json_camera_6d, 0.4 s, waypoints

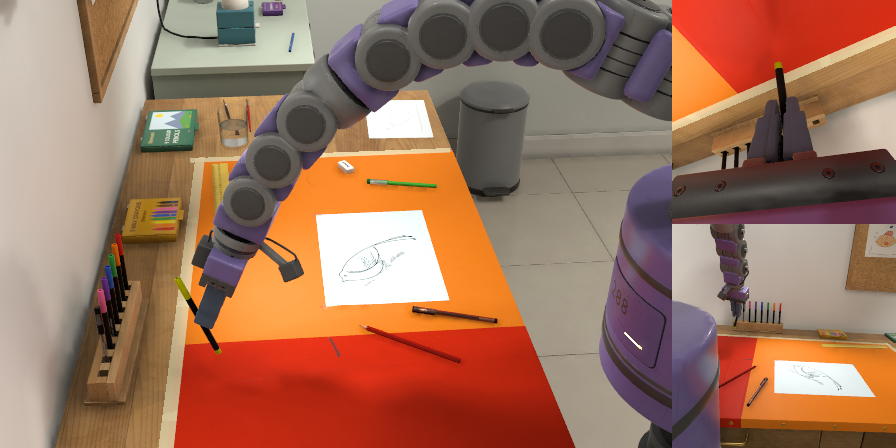R -184 130 1261, -36 81 46, -13 44 -89, 8. Base. Camera 1651, 0 -85 -53
{"arm": {"position": [-0.184, 0.130, 1.261], "rotation": [0.923, 0.381, 0.058, -0.127, 0.442, -0.888], "gripper": 0.008}, "base": [0.000, 0.000, 0.000]}

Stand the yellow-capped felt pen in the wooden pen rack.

{"arm": {"position": [-0.306, 0.144, 1.233], "rotation": [0.738, 0.577, 0.350, 0.001, 0.518, -0.855], "gripper": 0.000}, "base": [0.000, 0.000, 0.000]}
